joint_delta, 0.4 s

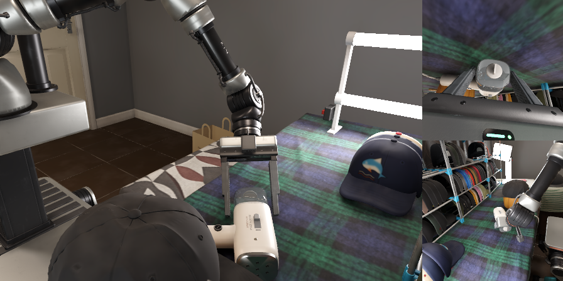R joints -56 65 -10 83 -47 54 -36, 509 274 26, 46 -55 -69, 81 58 8, 90. Torso joints 157. Camera 767 -202 417, -57 72 -40, 78 62 2

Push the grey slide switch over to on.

R501475501514501508490500
